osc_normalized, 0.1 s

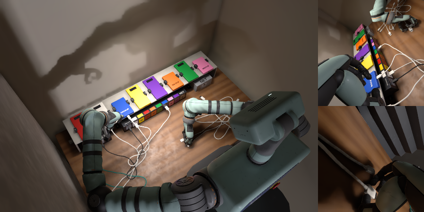R 347 -35 801, 12 28 -95, -91 41 0, 12, tips 14 22 90, 14 57 91, 5 37 63. L 497 272 1042, 8 3 -100, -26 97 1, 12, tips 15 -22 90, 14 -57 92, 5 -36 62. Base. Camera -61 446 2074, 44 -32 -84, -56 -83 2

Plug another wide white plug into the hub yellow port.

[0.000, 0.001, -0.007, 0.000, 0.000, 0.000, 0.72, 0.000, 0.000, 0.000, 0.000, 0.000, 0.000, 0.000, 0.000, 0.000, 0.000, 0.000, 0.000, 0.000, 0.000, 0.000, 0.69, 0.000, 0.000, 0.000, 0.000, 0.000, 0.000, 0.000, 0.000, 0.000, 0.000, 0.000, 0.000]
